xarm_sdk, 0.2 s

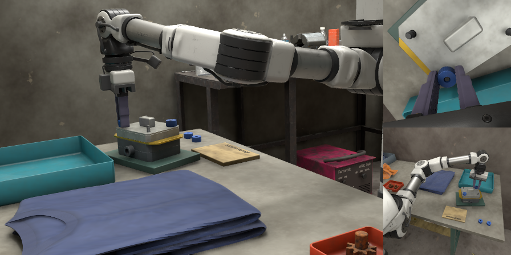R 795 -90 99, 0 -1 -100, -27 96 -1, 23. Base. Camera 696 1056 328, -5 -97 -22, -100 6 -6
arm.set_servo_cartesian([795.1, -89.5, 98.5, -179.6, -0.2, -164.5])
arm.set_gripper_position(181)
base.move(0.0, 0.0, 0.0)

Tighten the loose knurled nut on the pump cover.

arm.set_servo_cartesian([794.5, -88.7, 98.6, -179.8, 0.3, -186.5])
arm.set_gripper_position(266)
base.move(-0.1, 0.2, 0.0)
